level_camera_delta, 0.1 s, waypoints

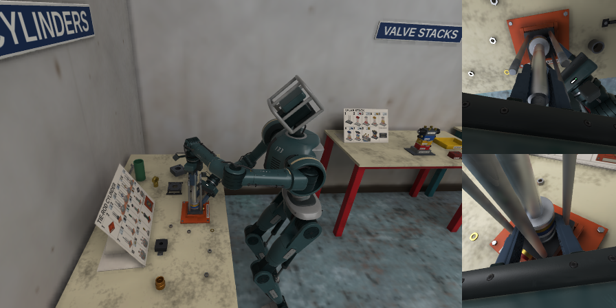R -136 907 1089, -54 52 -66, -77 1 63, 47. L -148 759 1075, 1 100 -1, 28 0 96, 25. Base. Camera 967, 2 48 88, 100 -5 0

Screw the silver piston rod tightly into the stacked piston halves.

R498502499502500500493 L500502501502500500475 B500500500
